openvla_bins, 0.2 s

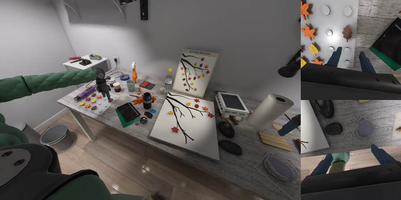R 561 138 385, 0 76 65, 93 23 -27, 110. L -360 -24 864, 0 76 65, 83 36 -42, 51. Base. Head 21 41. Camera 1398, 0 -75 -66

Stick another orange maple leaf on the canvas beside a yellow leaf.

128 128 128 128 128 128 255 95 118 146 127 118 118 117 128 128 128 128 128
